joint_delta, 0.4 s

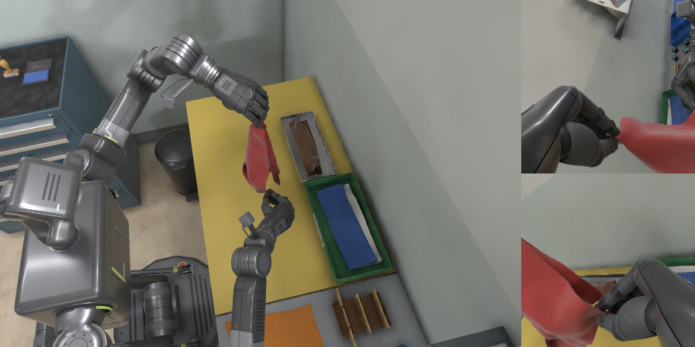R joints 82 37 -72 113 -127 37 -77, 508 63 214, -7 89 -44, 100 9 2, 0, tips 15 39 125, 23 48 125, 4 47 125, -13 46 122, -28 49 109. L joints 116 52 -63 103 94 -71 -7, 508 167 412, 50 -5 -86, -46 83 -32, 0, tips 12 -41 124, 22 -52 126, 4 -47 124, -12 -47 122, -28 -49 109. Torso joints 211. Base. Camera 431 -357 1037, 7 51 -86, 97 -23 -6

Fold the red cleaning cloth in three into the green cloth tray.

R563530486511539581461500t502517494i497491496m501497499r500500500l500500500 L531464459512403448678500t504485494i498513496m500502499r500500500l501500500 B500500500
